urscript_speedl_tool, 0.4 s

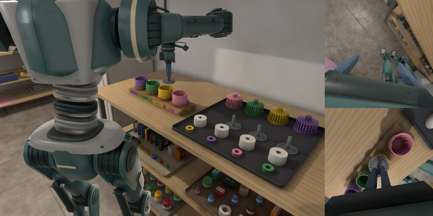R 24 344 1060, 0 100 -1, 13 -1 -99, 11. L -510 244 976, 0 100 0, 99 0 -17, 110. Base. Camera 502, -1 45 89, 100 2 0

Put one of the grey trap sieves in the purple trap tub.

speedl(in_tool([-0.147, -0.180, -0.025, 0.00, 0.00, 0.00]), a=5) # right
rq_move(255) # right
speedl(in_tool([0.000, 0.000, 0.000, 0.00, 0.00, 0.00]), a=5) # left
rq_move(0) # left
set_base([0.000, 0.000, 0.000])
